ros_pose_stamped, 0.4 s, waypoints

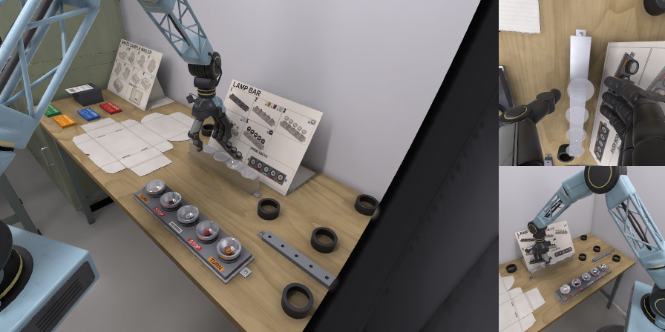R 771 -85 955, 2 -1 -100, 90 -43 2, 75, tips 0 -50 176, 30 48 178, 0 48 178, -30 48 178. Camera -55 -470 1487, 79 22 -58, 30 -95 4
pose: {position: {x: 0.7705, y: -0.0846, z: 0.9554}, orientation: {x: 0.845, y: 0.535, z: 0.004, w: 0.009}}
gripper: {position: 0.0750}
thumb: {thumb_x: 0.0000, thumb_y: -0.0501, thumb_z: 0.1757}
index: {index_x: 0.0303, index_y: 0.0481, index_z: 0.1782}
middle: {middle_x: 0.0000, middle_y: 0.0482, middle_z: 0.1781}
ring: {ring_x: -0.0303, ring_y: 0.0480, ring_z: 0.1781}

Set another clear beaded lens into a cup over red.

pose: {position: {x: 0.7703, y: -0.0844, z: 0.9514}, orientation: {x: 0.845, y: 0.535, z: 0.006, w: 0.011}}
gripper: {position: 0.0745}
thumb: {thumb_x: 0.0000, thumb_y: -0.0483, thumb_z: 0.1757}
index: {index_x: 0.0303, index_y: 0.0462, index_z: 0.1782}
middle: {middle_x: 0.0000, middle_y: 0.0464, middle_z: 0.1781}
ring: {ring_x: -0.0303, ring_y: 0.0467, ring_z: 0.1781}
